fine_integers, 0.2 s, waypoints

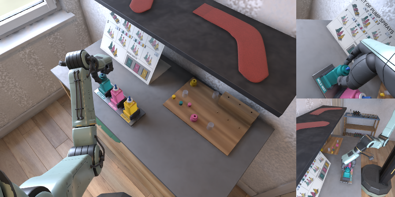R 397 558 136, 0 0 -100, 80 60 0, 23, tips 20 26 149, 20 85 150, 8 52 83, -13 49 74. Base. Camera 237 -91 888, 30 46 -83, 83 -56 -1
39680,55842,13552,13981,28065,-17,2317,1964,2642,14880,2001,8536,15012,850,5201,8330,-1330,4884,7417,0,0,0

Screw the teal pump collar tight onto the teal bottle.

39669,55866,13536,9444,29988,13,2340,1927,2679,14880,2002,8541,15010,750,5201,8830,-1330,4884,7917,-3,-1,1
